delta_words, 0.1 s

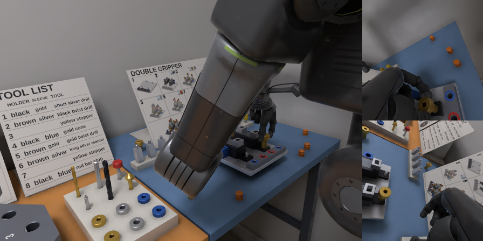R 190 274 915, 0 100 0, -97 0 -23, 21, tips 15 22 124, 15 73 125, 6 44 74, -10 40 66, -22 39 60. L 236 331 722, -1 100 1, -50 1 -86, 8, tips 9 -31 126, 28 -62 126, 7 -44 70, -10 -42 62, -22 -41 56. Base. Camera 425, -2 36 93, 100 4 0

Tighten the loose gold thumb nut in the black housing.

R away 1 close 1t500500500i500500500m500500500r500500500l500500500 L down 1 away 1 tipaway 0 close 1t490499498i505499499m500500500r500500500l500500500 B500500500
